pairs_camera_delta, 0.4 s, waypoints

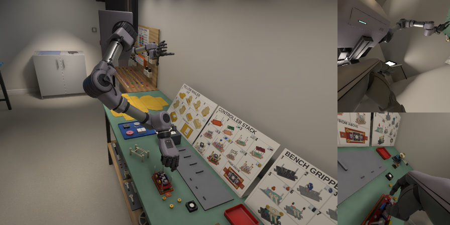R 1 253 914, -18 93 33, 56 37 -74, 13, tips 15 27 124, 22 66 125, 5 44 74, -11 40 66, -27 38 59. L 4 -437 1408, 88 9 -46, 46 4 89, 96, tips 15 12 123, 26 -105 124, 5 -106 125, -16 -106 122, -40 -102 103. Base. Camera 727, 7 -89 -44

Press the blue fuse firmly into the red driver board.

R: position x=-18 y=+17 z=+8 rotation rx=-1.4 ry=+22.3 rz=+7.6 grip=+1 thumb thumb_x=+0 thumb_y=+0 thumb_z=+0 index index_x=+0 index_y=+0 index_z=+0 middle middle_x=+0 middle_y=+0 middle_z=+0 ring ring_x=+0 ring_y=+0 ring_z=+0 little little_x=+0 little_y=+0 little_z=-1 | L: position x=+0 y=+0 z=+0 thumb thumb_x=+0 thumb_y=+0 thumb_z=+0 index index_x=+0 index_y=+0 index_z=+0 middle middle_x=+0 middle_y=+0 middle_z=+0 | base forward=+0 left=+0 turn_left=+0.0
